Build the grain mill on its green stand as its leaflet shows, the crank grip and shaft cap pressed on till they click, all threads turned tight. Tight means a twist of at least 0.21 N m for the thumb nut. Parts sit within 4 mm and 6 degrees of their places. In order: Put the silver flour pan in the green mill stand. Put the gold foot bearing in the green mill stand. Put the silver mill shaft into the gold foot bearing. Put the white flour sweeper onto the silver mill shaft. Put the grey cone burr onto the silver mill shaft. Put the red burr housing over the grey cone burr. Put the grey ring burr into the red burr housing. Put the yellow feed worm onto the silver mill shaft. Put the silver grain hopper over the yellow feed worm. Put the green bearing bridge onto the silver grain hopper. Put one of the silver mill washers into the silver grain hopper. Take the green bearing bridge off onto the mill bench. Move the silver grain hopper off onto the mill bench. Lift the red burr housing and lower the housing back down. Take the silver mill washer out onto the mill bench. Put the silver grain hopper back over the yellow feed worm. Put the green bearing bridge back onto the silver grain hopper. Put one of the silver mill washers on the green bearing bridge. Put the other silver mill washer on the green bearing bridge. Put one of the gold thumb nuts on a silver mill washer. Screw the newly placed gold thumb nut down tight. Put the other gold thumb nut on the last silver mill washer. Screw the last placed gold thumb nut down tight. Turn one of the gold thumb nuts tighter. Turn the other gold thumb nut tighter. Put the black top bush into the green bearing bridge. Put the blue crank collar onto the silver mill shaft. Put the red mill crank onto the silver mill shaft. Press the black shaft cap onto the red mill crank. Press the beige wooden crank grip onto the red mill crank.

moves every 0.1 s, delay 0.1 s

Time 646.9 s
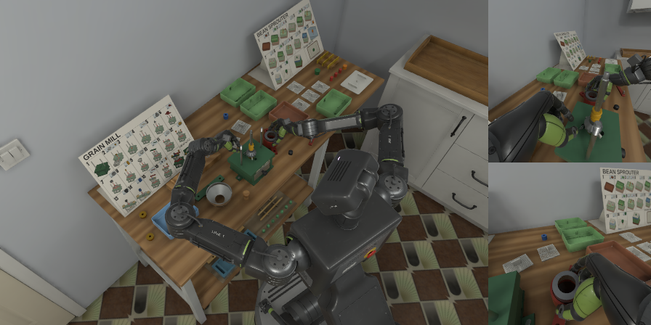C554 R525811511442581488481500598043t514507624i515585625m507545563r490543556l478542551e631750481 L490790480559580504499507400003t515466624i516440625m506456574r490460566l478461560e449749378

hold
hold
L503503499
L506507499
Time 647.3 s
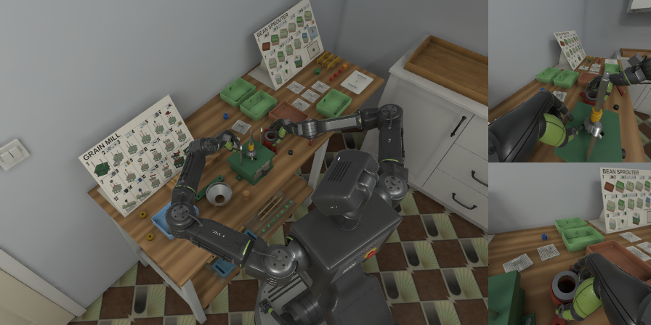C554 R525811511442581488481500598043t514507624i515585625m507545563r490543556l478542551e631750481 L490790480559581504499507400003t515467625i516440625m506456574r490460566l478461560e449750378

L509510499
L509510499
L507509499
L506507499
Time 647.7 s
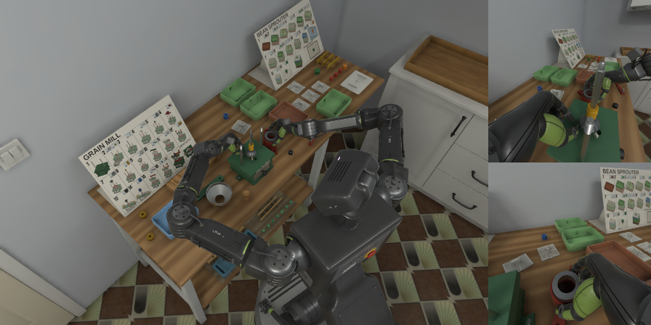C554 R525811511442581488481500598043t514507624i515585625m507545563r490543556l478542551e631750481 L493795480559581504499507400003t515467625i516440625m506456574r490460566l478461560e450751379

L505505499
L504504499
L503504499
L503503499
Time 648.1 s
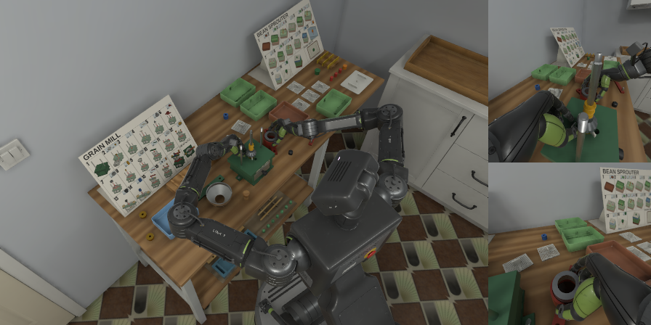C554 R525811511442581488481500598043t514507624i515585625m507545563r490543556l478542551e631750481 L495798480559581504499507400003t515467625i516440625m506456574r490460566l478461560e450753380

hold
Lt500501500
L501501498
hold
Lt499496500i500504500
L501501498t499496500
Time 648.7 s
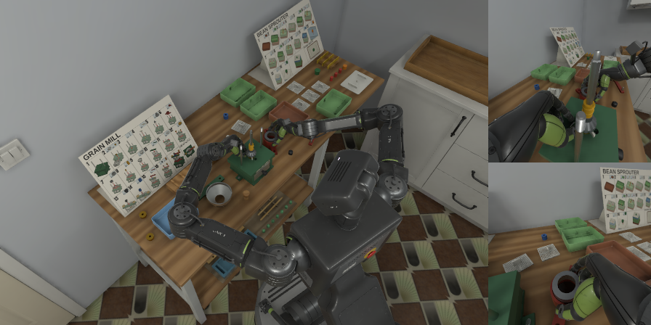C554 R525811511442581488481500598043t514507624i515585625m507545563r490543556l478542551e631750481 L495798480559581505499507400003t516466624i516440625m506456574r490460566l478461560e450753380

L501502498t499495500i500505500
Lt499495500i501505500
Lt499496500i501505500
Lt499495500
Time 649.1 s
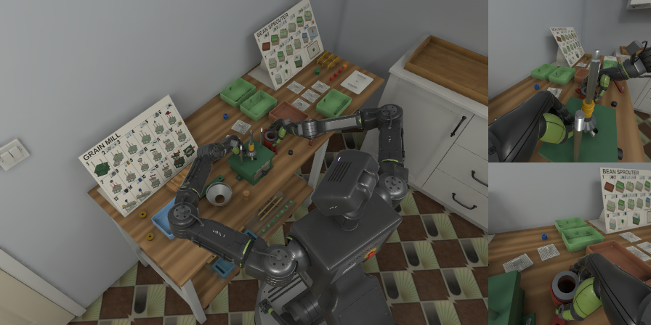C554 R525811511442581488481500598043t514507624i515585625m507545563r490543556l478542551e631750481 L496798480559581505499507400000t516462625i516445626m506456574r490460566l478461560e450753380

Lt499496498i501505498r500500499
Lt499492496i501509496m500500497r500500497l501499498
Lt499490496i501510496
Li501507497m500500497r500500497l501499497
